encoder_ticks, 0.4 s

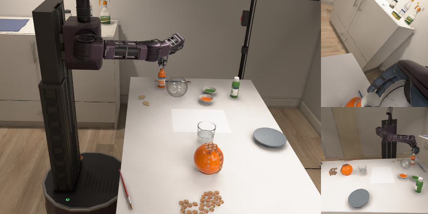R joints 82 -11 -90 52 118 -71 -60, 436 219 899, -9 -4 -100, -47 88 0, 19, tips 11 23 105, 18 54 105, 3 56 105, -10 50 103, -24 52 92. Torso joints 623. Camera 342 -1593 1658, 5 87 -50, 100 -3 4
2984,1918,1026,2638,3385,1245,1368,19,11,23,105,18,54,105,3,56,105,-10,50,103,-24,52,92,623

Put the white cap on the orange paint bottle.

2977,1920,1024,2645,3380,1253,1370,5,12,35,102,17,47,103,4,51,103,-10,50,103,-24,52,92,623
